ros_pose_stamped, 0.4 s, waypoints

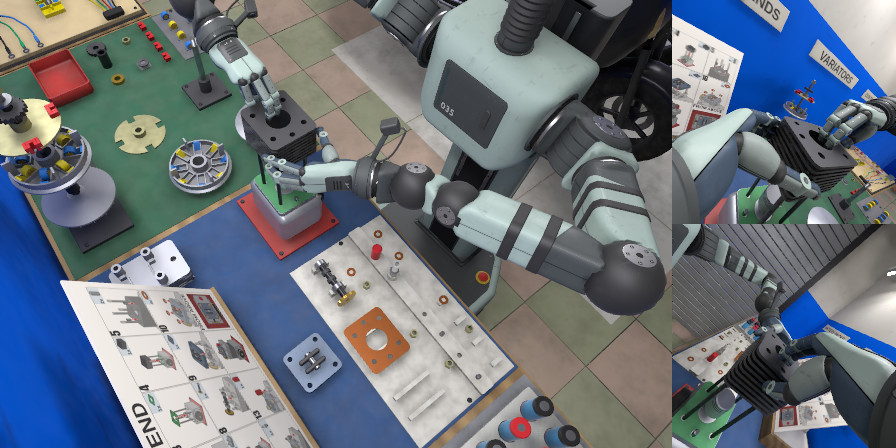R 465 -170 286, -1 44 -90, 7 89 44, 27, tips 13 19 104, 20 58 105, 6 58 106, -8 36 47. L 470 -90 272, -7 -98 -18, -100 7 0, 81, tips 13 12 103, 18 -91 103, 3 -87 105, -10 -87 102. Base. Camera 744 301 880, -34 -35 -88, -76 65 4
right_pose: {position: {x: 0.4651, y: -0.1703, z: 0.2862}, orientation: {x: -0.035, y: -0.973, z: -0.228, w: 0.012}}
right_gripper: {position: 0.0271}
right_thumb: {thumb_x: 0.0133, thumb_y: 0.0187, thumb_z: 0.1042}
right_index: {index_x: 0.0204, index_y: 0.0585, index_z: 0.1053}
right_middle: {middle_x: 0.0059, middle_y: 0.0584, middle_z: 0.1057}
right_ring: {ring_x: -0.0081, ring_y: 0.0357, ring_z: 0.0468}
left_pose: {position: {x: 0.4697, y: -0.0900, z: 0.2716}, orientation: {x: 0.524, y: -0.560, z: 0.438, w: 0.469}}
left_gripper: {position: 0.0806}
left_thumb: {thumb_x: 0.0128, thumb_y: 0.0118, thumb_z: 0.1027}
left_index: {index_x: 0.0176, index_y: -0.0908, index_z: 0.1035}
left_middle: {middle_x: 0.0034, middle_y: -0.0870, middle_z: 0.1049}
left_ring: {ring_x: -0.0105, ring_y: -0.0866, ring_z: 0.1020}
base: {forward: 0.0000, left: 0.0000, turn_left: 0.000}

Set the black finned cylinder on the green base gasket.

right_pose: {position: {x: 0.4648, y: -0.1701, z: 0.2873}, orientation: {x: -0.035, y: -0.973, z: -0.228, w: 0.013}}
right_gripper: {position: 0.0125}
right_thumb: {thumb_x: 0.0143, thumb_y: 0.0337, thumb_z: 0.1002}
right_index: {index_x: 0.0194, index_y: 0.0524, index_z: 0.1033}
right_middle: {middle_x: 0.0049, middle_y: 0.0494, middle_z: 0.1016}
right_ring: {ring_x: -0.0081, ring_y: 0.0350, ring_z: 0.0475}
left_pose: {position: {x: 0.4690, y: -0.0904, z: 0.2720}, orientation: {x: 0.523, y: -0.561, z: 0.438, w: 0.469}}
left_gripper: {position: 0.0704}
left_thumb: {thumb_x: 0.0121, thumb_y: -0.0007, thumb_z: 0.1056}
left_index: {index_x: 0.0176, index_y: -0.0829, index_z: 0.1068}
left_middle: {middle_x: 0.0034, middle_y: -0.0816, middle_z: 0.1059}
left_ring: {ring_x: -0.0105, ring_y: -0.0836, ring_z: 0.1029}
base: {forward: 0.0000, left: -0.0001, turn_left: 0.000}
